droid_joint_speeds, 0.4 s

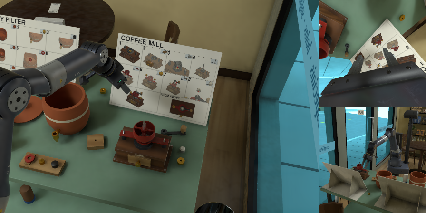R joints 32 38 64 -7 49 25, 581 -354 206, 35 -33 -88, 79 60 9, 62. Torso joints 426. Base. Camera -310 -381 995, 70 -9 -71, -9 -100 4

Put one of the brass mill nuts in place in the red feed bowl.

[-0.22, 0.23, -0.38, -0.18, 0.23, -1.69, 0.49, 0.000, 0.000, 0.000, 0.000]
